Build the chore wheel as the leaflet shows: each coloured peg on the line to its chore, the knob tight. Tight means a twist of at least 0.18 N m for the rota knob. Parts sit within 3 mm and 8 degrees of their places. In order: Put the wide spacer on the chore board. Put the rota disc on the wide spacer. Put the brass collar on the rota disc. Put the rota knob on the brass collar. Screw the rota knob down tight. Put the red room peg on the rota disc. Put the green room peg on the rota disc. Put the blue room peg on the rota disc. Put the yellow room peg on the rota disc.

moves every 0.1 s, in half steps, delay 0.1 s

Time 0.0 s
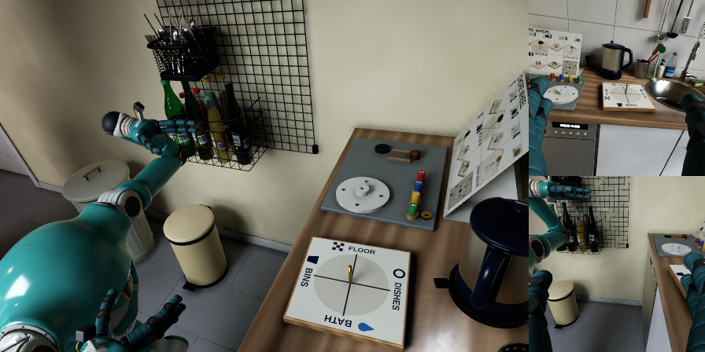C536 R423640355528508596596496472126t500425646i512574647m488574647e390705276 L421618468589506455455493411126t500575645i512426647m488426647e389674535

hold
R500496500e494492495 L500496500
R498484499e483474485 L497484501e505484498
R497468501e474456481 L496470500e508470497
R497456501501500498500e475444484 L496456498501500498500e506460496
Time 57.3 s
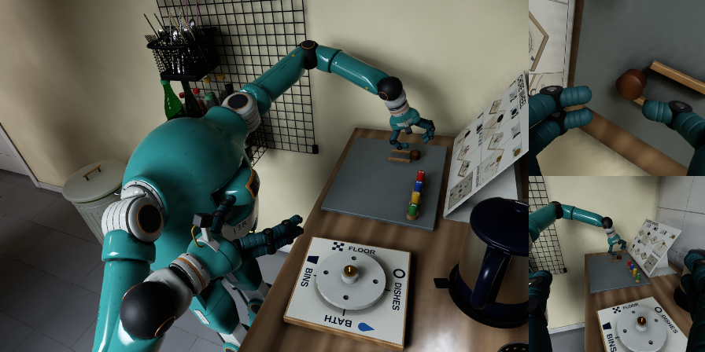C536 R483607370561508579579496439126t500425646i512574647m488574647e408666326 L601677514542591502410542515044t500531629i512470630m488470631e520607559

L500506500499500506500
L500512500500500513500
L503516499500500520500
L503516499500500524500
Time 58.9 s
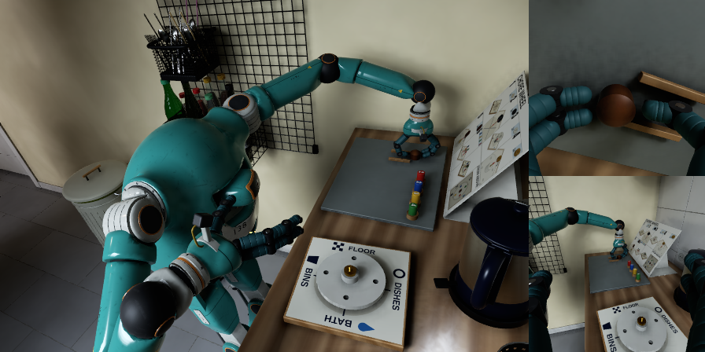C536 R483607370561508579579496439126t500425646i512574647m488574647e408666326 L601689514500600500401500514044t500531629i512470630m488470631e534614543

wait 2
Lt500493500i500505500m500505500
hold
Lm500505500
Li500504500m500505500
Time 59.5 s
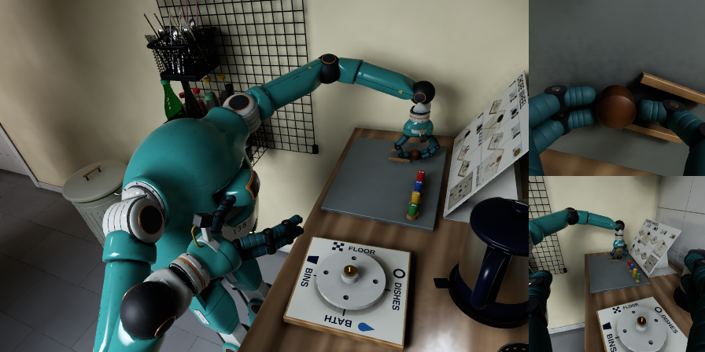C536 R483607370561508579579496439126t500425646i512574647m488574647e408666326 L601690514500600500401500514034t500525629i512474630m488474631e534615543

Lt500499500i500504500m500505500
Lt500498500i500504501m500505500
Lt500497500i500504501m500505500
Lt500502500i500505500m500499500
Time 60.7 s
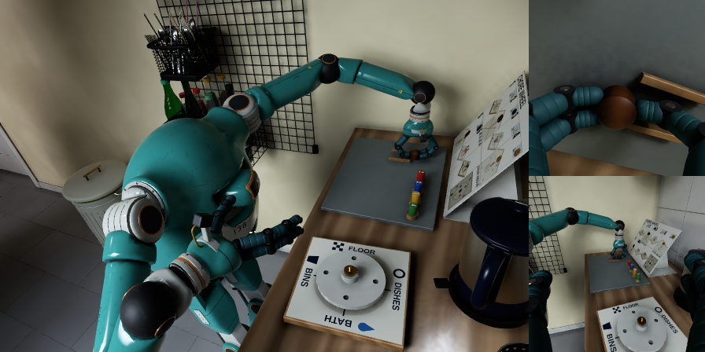C536 R483607370561508579579496439126t500425646i512574647m488574647e408666326 L601690514500600500401500514026t500523629i512480630m488480631e534615543

L495460491500488500500
L486452478500476500500
L481452466500468500500
L475462459501464503500
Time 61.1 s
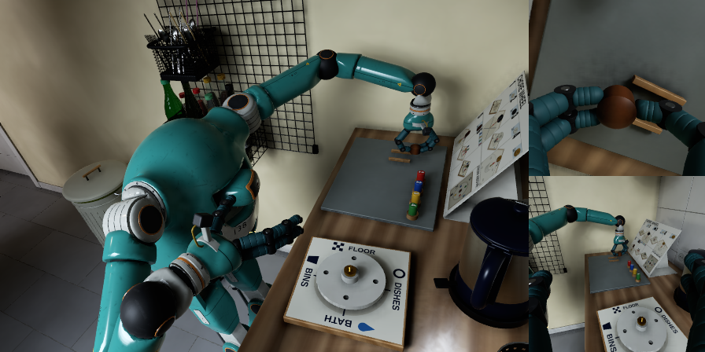C536 R483607370561508579579496439126t500425646i512574647m488574647e408666326 L599682511501600500400501504026t500523629i512480630m488480631e533611544

L470472455501464503500
L471480453500464500500
L472484456500462500500
L474488457500462500500e500484491
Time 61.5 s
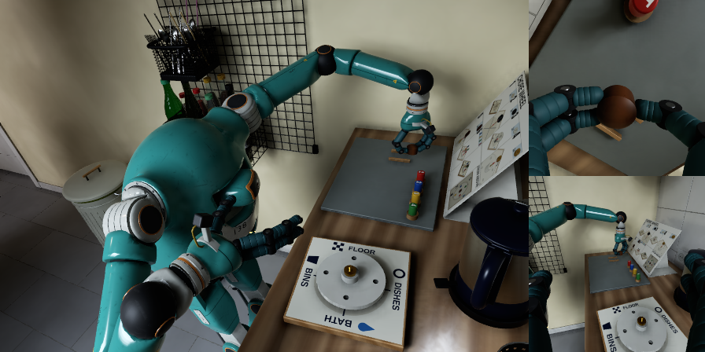C536 R483607370561508579579496439126t500425646i512574647m488574647e408666326 L593675501500600500404500473026t500523629i512480631m488480631e532607543

L475490459500464500500
L475490459499464502500
L476494462499462502500
L478492463500462500500
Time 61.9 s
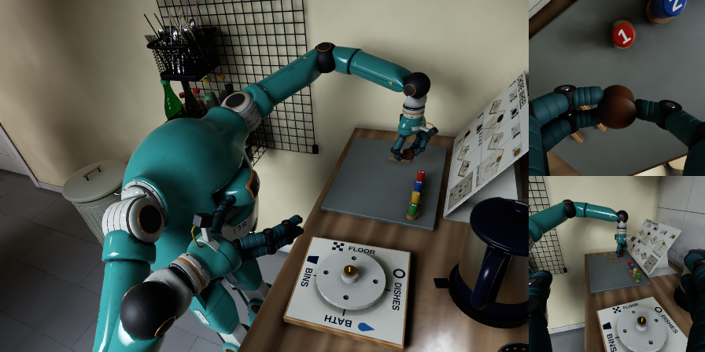C536 R483607370561508579579496439126t500425646i512574647m488574647e408666326 L587673491500600500415500447026t500523629i512480631m488480631e533605542

L478492463500464500500
L478492463500464500500
L480492464500462500500
L479492466500462500500
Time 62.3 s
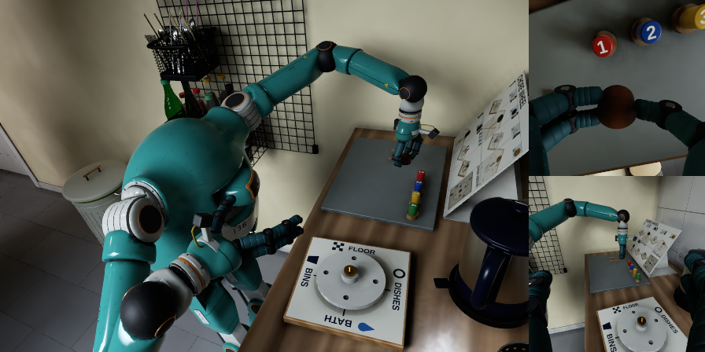C536 R483607370561508579579496439126t500425646i512574647m488574647e408666326 L582671483500600500434500425026t500523629i512480631m488480631e533603539

L479494466500464500500
L479494466500464500500e504486482
L479494466500464500500
L480494468500462500500
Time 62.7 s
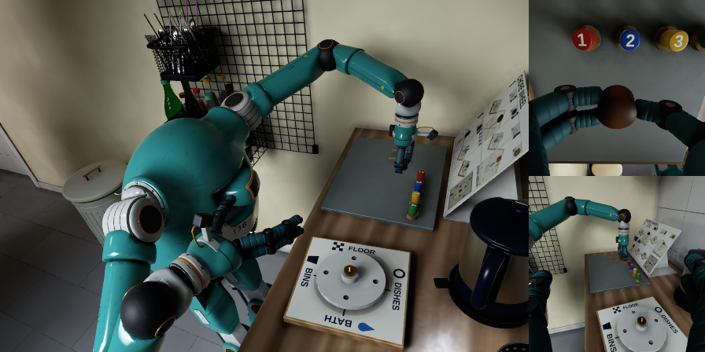C536 R483607370561508579579496439126t500425646i512574647m488574647e408666326 L577669476500600500457500410026t500523629i512480631m488480631e534601536

L480494468499462502500
L481494469499464502500
L481494469500464500500
L480496468502464501500
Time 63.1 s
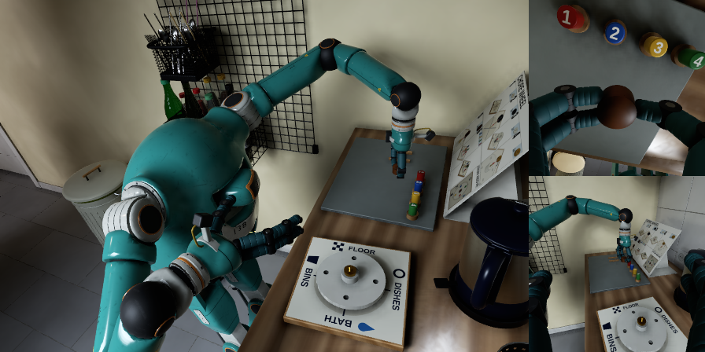C536 R483607370561508579579496439126t500425646i512574647m488574647e408666326 L574668469500600500481499402026t500523629i512480631m488480631e535599532

L481496466502464501500
L481496469500462500500
L481496469500462500500
L481496469500464500500
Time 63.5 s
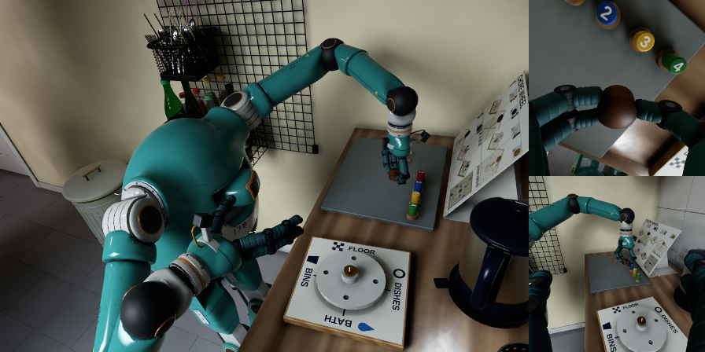C536 R483607370561508579579496439126t500425646i512574647m488574647e408666326 L569667461500600500513500401026t500523629i512480631m488480631e536598528

L480496468500464500500e502486477
L480496468500462500500
L480496468500464500500
L481494469500464500500
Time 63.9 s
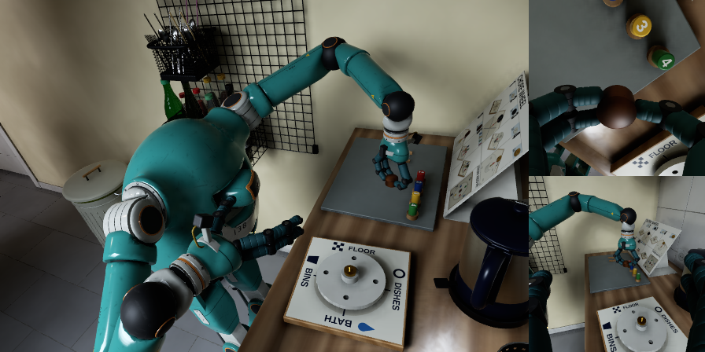C536 R483607370561508579579496439126t500425646i512574647m488574647e408666326 L564666454500600500541500409026t500523629i512480631m488480631e537596523

L481496469500462500500m500506497
L481498469500462500500
L481498469500464500500
L480498468500464500500
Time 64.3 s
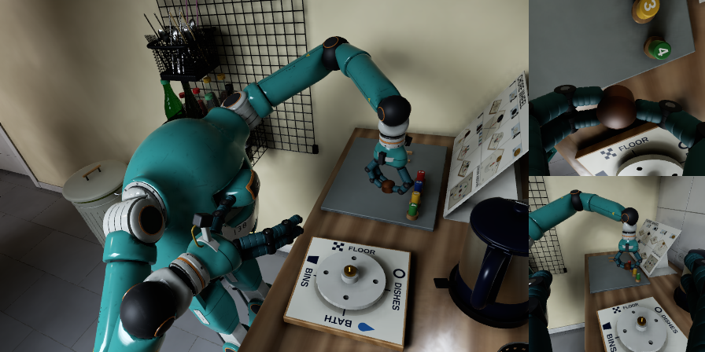C536 R483607370561508579579496439126t500425646i512574647m488574647e408666326 L560666447500600500565500424026t500523629i512480630m488480631e537594518

L480498468500464500500
L480498468500464500500
L481498466500464500500e496484467
L481498466500462500500
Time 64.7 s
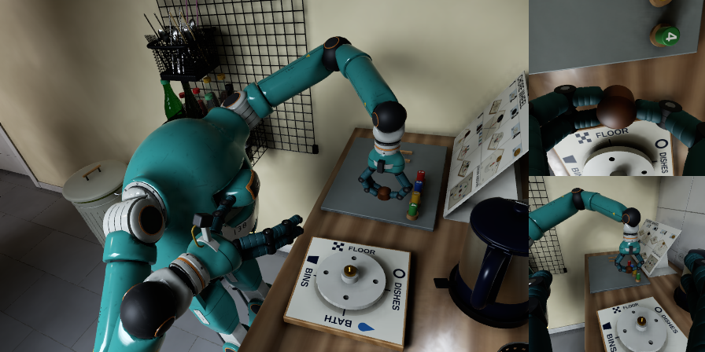C536 R483607370561508579579496439126t500425646i512574647m488574647e408666326 L556665440500600500583500445026t500523629i512480630m488480631e538593512

L481496466500462500500
L480500468500464500500
L481498466500464500500
L479498466500464500500
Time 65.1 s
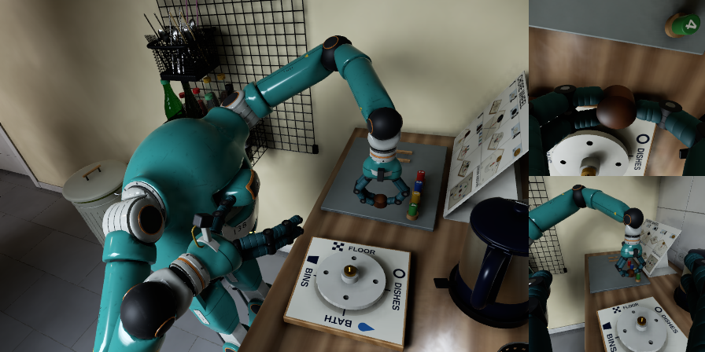C536 R483607370561508579579496439126t500425646i512574647m488574647e408666326 L551665433500600500596500470026t500523629i512480630m488480631e537590505

L479500466500464500500
L479500466500462500500
L479500466500462500500
L478500463500464500500
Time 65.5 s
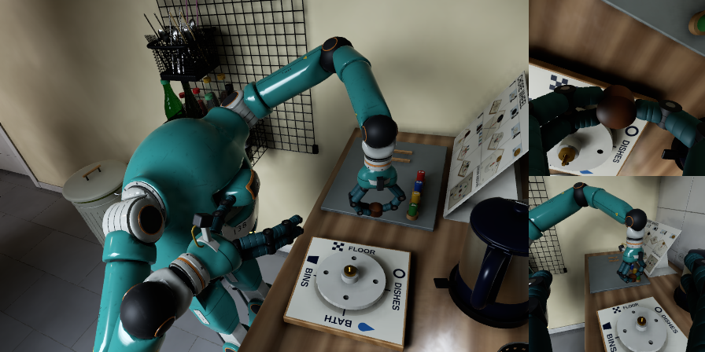C536 R483607370561508579579496439126t500425646i512574647m488574647e408666326 L546665425500600500600500499026t500523629i512480630m488480631e536588497

L476500462500464500500
L476500462500464500500
L477500460500464500500
L475500459500464500500
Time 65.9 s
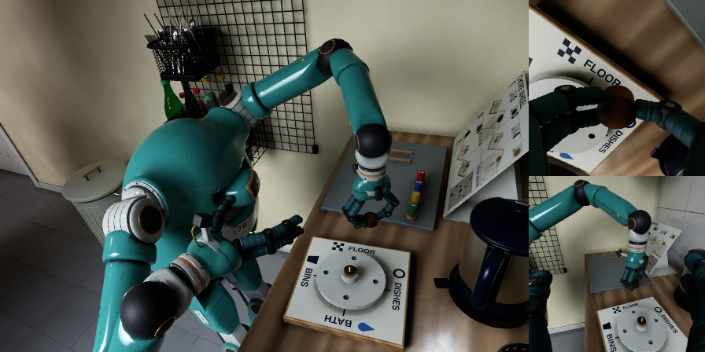C536 R483607370561508579579496439126t500425646i512574647m488574647e408666326 L541665417500600500596500526026t500523629i512480630m488480631e534587489

L474500457500462500500
L472500456500462500500
L471502453500464500500
L470504451500464500500
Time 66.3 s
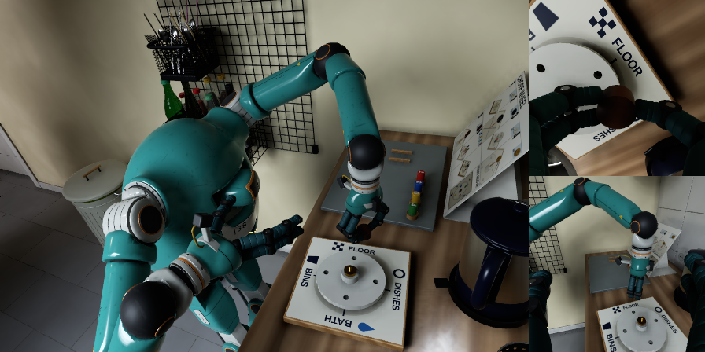C536 R483607370561508579579496439126t500425646i512574647m488574647e408666326 L535665407500600500585500553026t500523629i512480630m488480631e530586479

L469506450500464500500
L468508447500464500500
L470514452498470499500m500507496e471502449
L477520465498478499500e479506459
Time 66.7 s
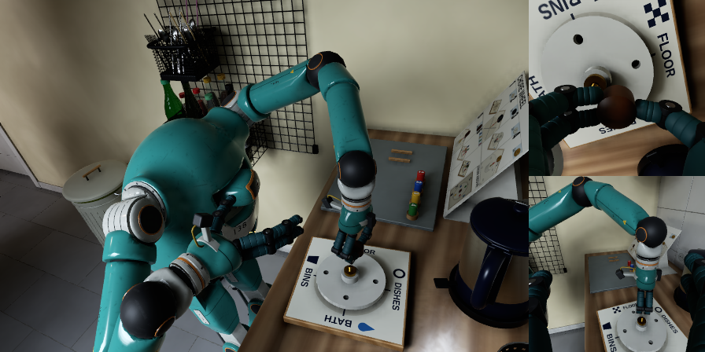C536 R483607370561508579579496439126t500425646i512574647m488574647e408666326 L528667395500600500567500574026t500523629i512480630m488480631e525586468

L488516479500486500500
L496512494500494500500
hold
hold
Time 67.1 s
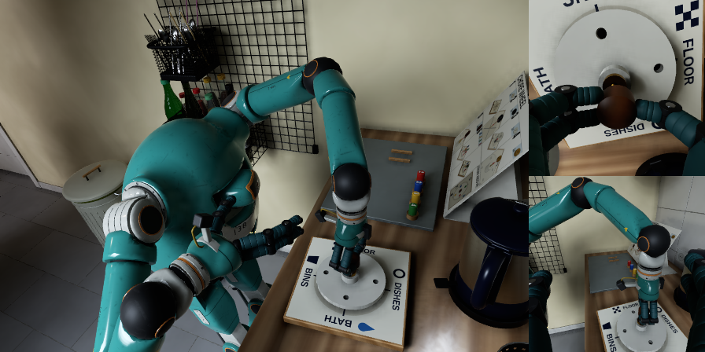C536 R483607370561508579579496439126t500425646i512574647m488574647e408666326 L526669392500600500560500580026t500523630i512481630m488480631e522588462

L500500500
L498502499
L496504498
L496504500
L495504502
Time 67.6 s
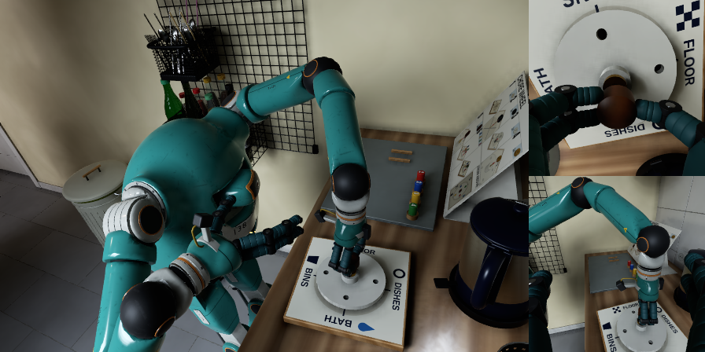C536 R483607370561508579579496439126t500425646i512574647m488574647e408666326 L526670392500600500561500580026t500523630i512481630m488480631e522588462

L496506500
L498508499
L500510500
L499508502
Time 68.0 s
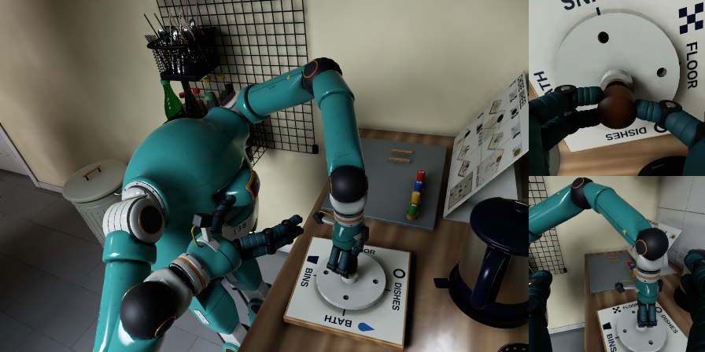C536 R483607370561508579579496439126t500425646i512574647m488574647e408666326 L525671392500600500561500580026t500523630i512481630m488480631e522588462

L499508502
L500508500
L500510500
L500510500
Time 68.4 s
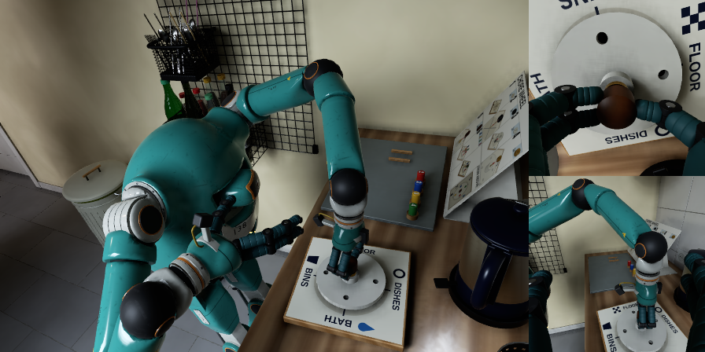C536 R483607370561508579579496439126t500425646i512574647m488574647e408666326 L525673392500600500561500580026t500523630i512481630m488480631e522589461

hold
L499504502t500494498
Lt500493497i500504499m500508496
L500500500i500505499
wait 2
Lt500492497
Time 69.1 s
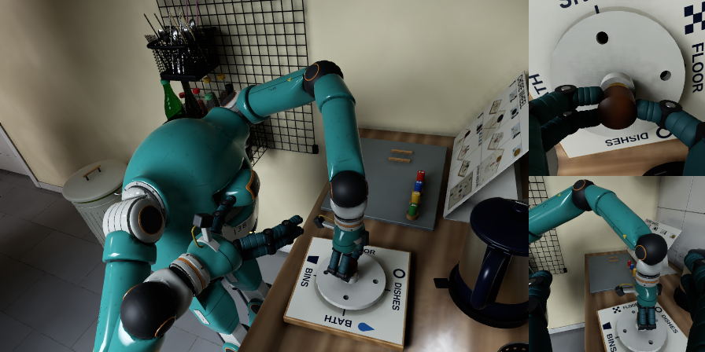C536 R483607370561508579579496439126t500425646i512574647m488574647e408666326 L525674392500600500561500580026t500523630i512481631m488480630e522589461

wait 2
L499500502500506500500
L499500502500544500500t500494498i500504499
L499500502500586500500t500495498m500507497
L497502501500604500500t500494497m500508496
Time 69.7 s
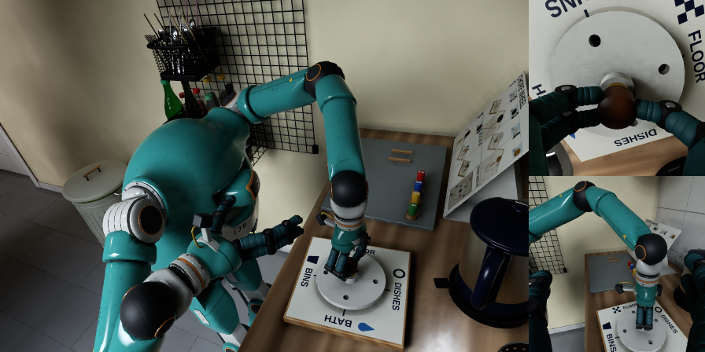C536 R483607370561508579579496439126t500425646i512574647m488574647e408666326 L525674392500600500577500563026t500523630i512481631m488480630e523590462

L497502501500606500500t500493497i500505498
L497500501500606500500t500492497m500508496
L498500499498606499500
L498500499498608499500
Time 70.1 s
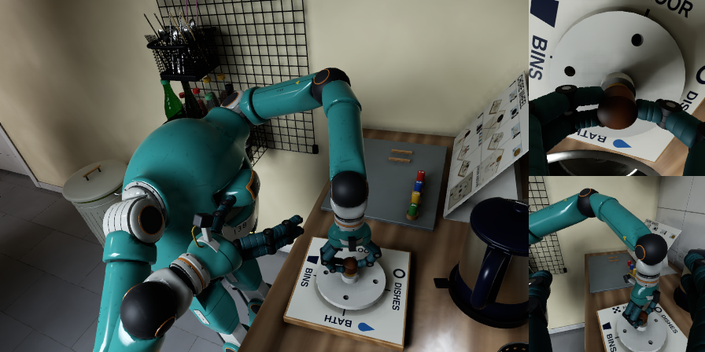C536 R483607370561508579579496439126t500425646i512574647m488574647e408666326 L525674392500600500599500488026t500523630i512481631m488480630e527595463

L497500501500608500500
L497502501500606500500
L496500500500606500500e507514503
L496500500498606499500
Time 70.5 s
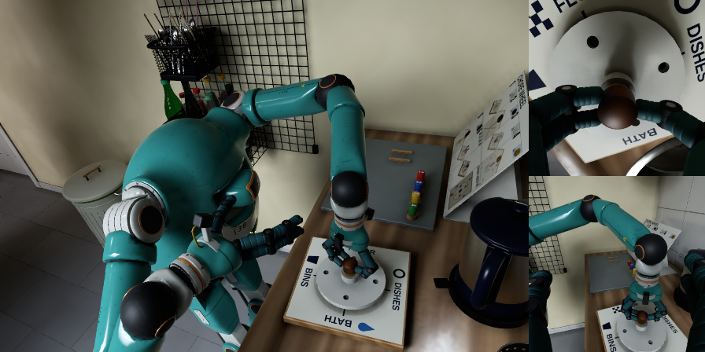C536 R483607370561508579579496439126t500425646i512574647m488574647e408666326 L525674392500600500560500420026t500523630i512481631m488480630e530600465

L496502500498608499500
L496502500500608500500
L496502500500606500500
L496502500499606502500
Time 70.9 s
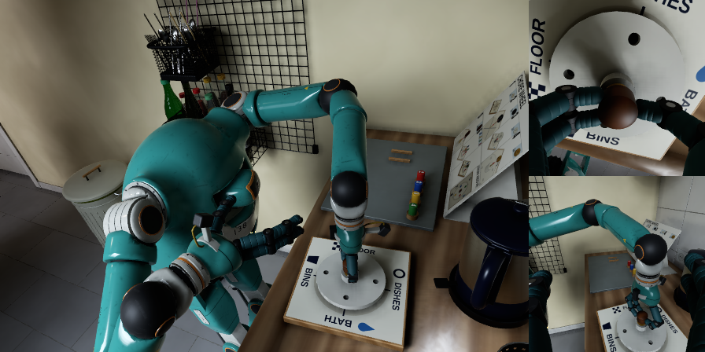C536 R483607370561508579579496439126t500425646i512574647m488574647e408666326 L525674392501600500482500402026t500523630i512481631m488480630e531604465

L496500500499606502500e504510502
L495502502500606500500
L495502502500608500500
L495502502499608502500
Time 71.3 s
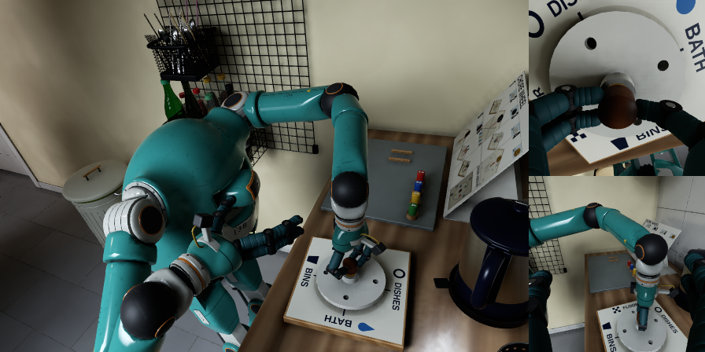C536 R483607370561508579579496439126t500425646i512574647m488574647e408666326 L525674391500600500417500444026t500523630i512481631m488480630e532606465

L495502502499608502500
L495502502500608500500
L495502502500606500500
L496502503499606502500
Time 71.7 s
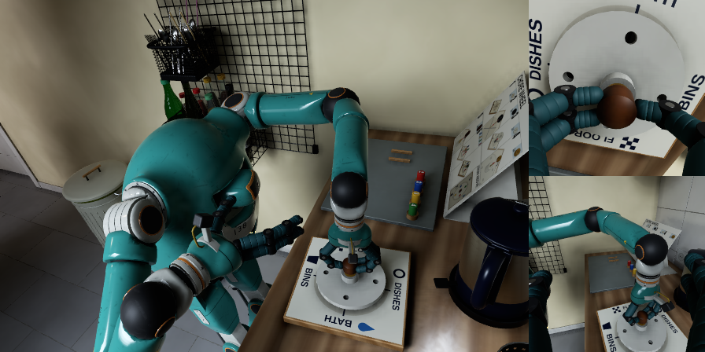C536 R483607370561508579579496439126t500425646i512574647m488574647e408666326 L525674391501600500403501523026t500523630i512480631m488480630e533610465

L496502503499606502500e501506503
L496502503500606500500
L497502501500600500500
L497502501501562503500
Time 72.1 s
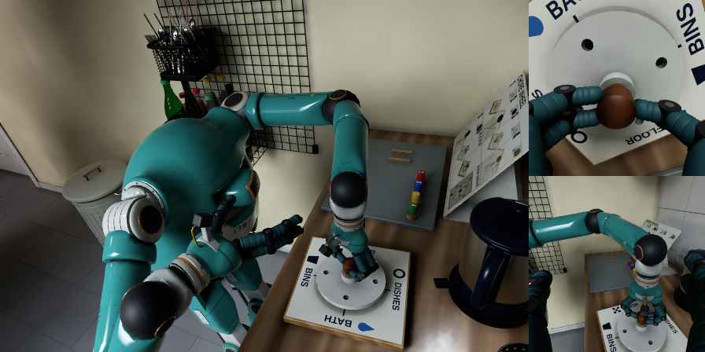C536 R483607370561508579579496439126t500425646i512574647m488574647e408666326 L525674392501600500449501586026t500522630i512480631m488479630e533612466

L497502501502522501500
L497502501500504500500
hold
hold
